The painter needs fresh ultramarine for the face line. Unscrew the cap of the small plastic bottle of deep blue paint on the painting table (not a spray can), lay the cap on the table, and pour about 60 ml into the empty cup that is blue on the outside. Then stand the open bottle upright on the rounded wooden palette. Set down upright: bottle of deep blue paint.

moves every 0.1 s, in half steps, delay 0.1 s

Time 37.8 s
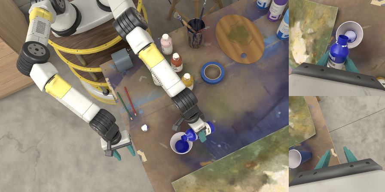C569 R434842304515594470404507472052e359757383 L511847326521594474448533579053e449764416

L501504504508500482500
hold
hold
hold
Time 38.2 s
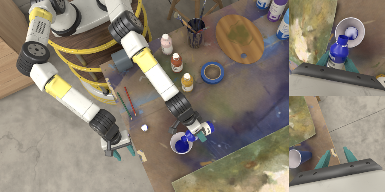C569 R433842304515594470404507472052e359757383 L511848326530593479451534580053e444766414

hold
L500496503
L500498503502500499500
L501500504503500492500
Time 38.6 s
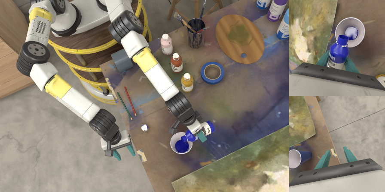C569 R433842304515594470404507472052e359757383 L511847326530593479451534580053e444766414

L502500506505500488500
hold
hold
L501496504505502493500
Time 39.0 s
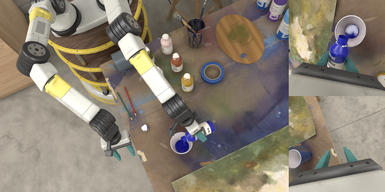C569 R433842304515594470404507472052e359757383 L512848326535592481453535581053e442767413

L501494504507502486500
L500496503504500489500
L500496503
hold
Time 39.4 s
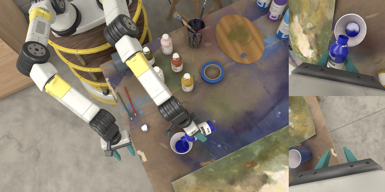C569 R433842304515594470404507472052e359757383 L512847326541590484456535583053e439768412

hold
L500496506505500493500
L501494504508500488500
L500496503505500490500
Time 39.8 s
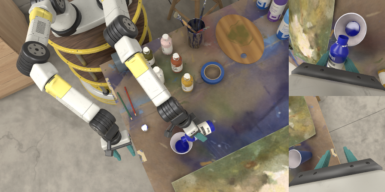C569 R433842304515594470404507472052e359757383 L512847327544589486457534583053e438769412

hold
hold
hold
L498496504502500496500
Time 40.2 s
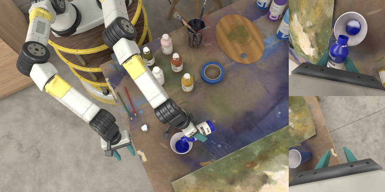C569 R433842304515594470404507472052e359757383 L512847327546588487458534584053e437770411

L500494503502500493500
L500494503503500492500
L501494504503500492500
L500492506503500492500
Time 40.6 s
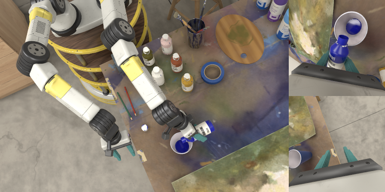C569 R433842304515594470404507472052e359757383 L512846326550586489459535584053e435771410

L498492504503500492500
L500492503505500490500
L500492503505500490500
L498494504503500492500
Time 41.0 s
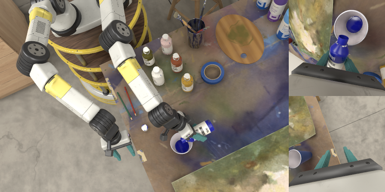C569 R433842304515594470404507472052e359757383 L513845327555583491462534586053e433773409

hold
L501502504495500507500
L500510503489500520500
L500512503485500529500
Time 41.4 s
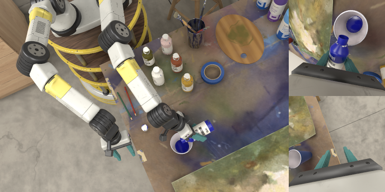C569 R433842304515594470404507472052e359757383 L513845327555583491461535585053e432773409

L497510503485500532500
L493504501485500532500
L492500499485500529500
L492496499485500529500
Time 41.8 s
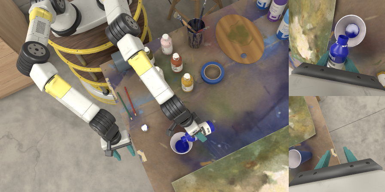C569 R433842304515594470404507472052e359757383 L512847326535592481453534581053e441767413

L492492499487500527500
L496490501492500518500
hold
L497498503498500501500
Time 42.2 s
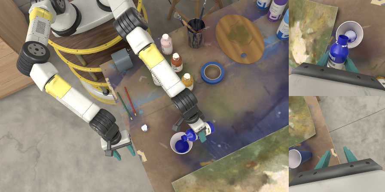C569 R434842304515594470404507472052e359757383 L511846325520594474448533579053e449764416

hold
hold
hold
hold
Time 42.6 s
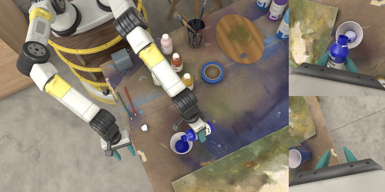C569 R434842304515594470404507472052e359757383 L510847325520594474448533579053e449764416

hold
hold
hold
hold
